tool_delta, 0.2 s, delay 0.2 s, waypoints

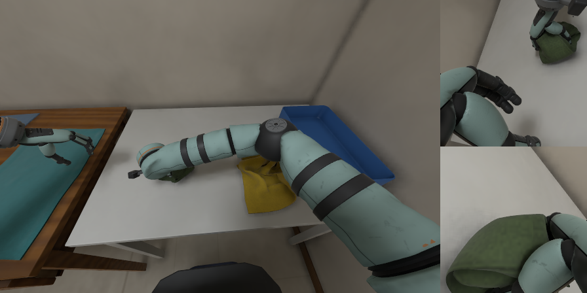R -176 481 308, 0 100 0, -12 0 99, 46, tips 13 6 104, 18 64 105, 4 65 105. L -394 341 251, 1 100 0, -70 0 -71, 41, tips 13 -12 105, 18 -66 106, 3 -66 105. Base. Head -6 37. Camera 495, 2 76 65, 100 -2 0

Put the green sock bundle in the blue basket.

R499500497500500500485t500509500i500493500m500492500 L500500500500500500501t500501500i500500500m500500500 B500501500 E503499
